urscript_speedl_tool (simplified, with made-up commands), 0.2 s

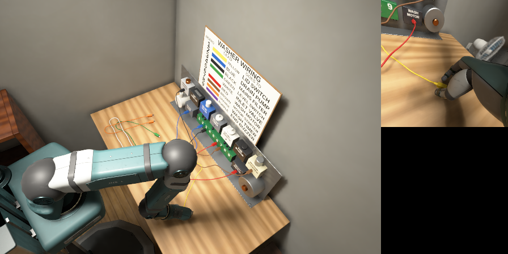R 45 1116 367, 9 94 33, 96 0 -27, 15, tips 15 26 124, 16 67 125, 6 43 74. Base. Camera 1134, 6 80 59, 100 -7 0

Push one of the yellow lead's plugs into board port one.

speedl(in_tool([-0.002, -0.004, 0.002, 0.00, 0.00, 0.00]), a=5)
rq_move(231)
set_thumb([-0.001, 0.030, 0.002])
set_index([-0.005, -0.020, 0.000])
set_middle([0.000, 0.000, 0.000])
set_base([0.000, 0.000, 0.00])
